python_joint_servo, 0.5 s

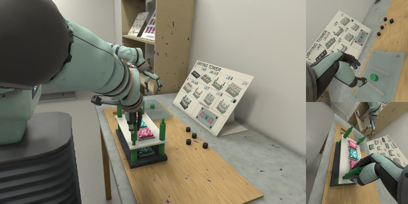R joints 100 95 -104 139 85 -34 27, 377 -204 147, 0 1 -100, 61 79 1, 13, tips 12 27 104, 20 53 105, 6 53 105. L joints 78 63 -70 96 86 -58 44, 593 183 132, 0 0 -100, -89 46 0, 37, tips 13 -15 104, 20 -64 105, 5 -64 105. Torso joints 229. Base. Camera 228 -714 450, 35 86 -37, 93 -37 3
right.servo_j([1.737, 1.664, -1.823, 2.434, 1.491, -0.601, 0.467])
right.gripper.move(0.013)
right.move_thumb(0.012, 0.027, 0.104)
right.move_index(0.020, 0.053, 0.105)
right.move_middle(0.006, 0.053, 0.105)
left.servo_j([1.356, 1.098, -1.219, 1.668, 1.505, -1.013, 0.769])
left.gripper.move(0.037)
left.move_thumb(0.013, -0.015, 0.104)
left.move_index(0.020, -0.064, 0.105)
left.move_middle(0.005, -0.064, 0.105)
torso.move(0.229)
base.move(0.000, 0.000, 0.000)

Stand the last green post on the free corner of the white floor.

right.servo_j([1.686, 1.664, -1.825, 2.440, 1.385, -0.551, 0.490])
right.gripper.move(0.000)
right.move_thumb(0.013, 0.037, 0.101)
right.move_index(0.019, 0.048, 0.104)
right.move_middle(0.005, 0.048, 0.104)
left.gripper.move(0.036)
left.move_thumb(0.013, -0.014, 0.104)
left.move_index(0.020, -0.063, 0.105)
